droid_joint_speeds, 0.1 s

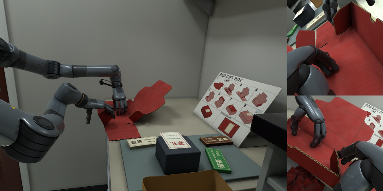R joints 52 18 -79 101 1 -73 96, 502 174 907, 21 25 -95, 96 14 25, 96, tips 17 -13 122, 29 108 123, 6 107 125, -18 107 121. L joints 42 52 -30 65 98 -82 -75, 615 330 879, 0 -1 -100, -14 99 -1, 61, tips 16 -9 123, 27 -86 125, 6 -86 124, -16 -87 121. Torso joints 670. Base. Camera 436 -698 1275, 30 91 -27, 95 -30 5

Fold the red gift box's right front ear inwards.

[0.03, 0.02, 0.07, 0.00, 0.07, 0.00, -0.07, 0.00, 0.000, 0.000, 0.000, 0.000, 0.000, 0.000, 0.000, 0.000, 0.000, 0.000, 0.000, 0.000, 0.00, 0.00, 0.01, -0.01, 0.01, 0.00, -0.01, 0.36, 0.000, 0.000, 0.000, 0.000, 0.000, 0.000, 0.000, 0.000, 0.000, 0.000, 0.000, 0.000, -0.001, 0.000, 0.000, 0.00]
